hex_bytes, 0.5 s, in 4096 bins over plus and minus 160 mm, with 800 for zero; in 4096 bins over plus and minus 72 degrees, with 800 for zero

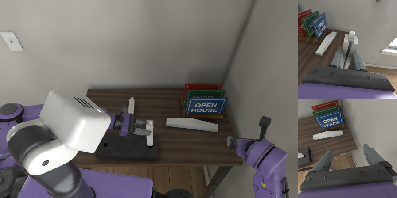R 333 627 350, 21 75 63, 97 -11 -20, 94. L -10 757 489, 94 34 -2, -2 0 -100, 29. Base. Camera 939, -1 75 66, 100 1 0

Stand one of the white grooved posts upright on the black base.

8008008008008008000007A080982B7FF8027F9FFF800800800
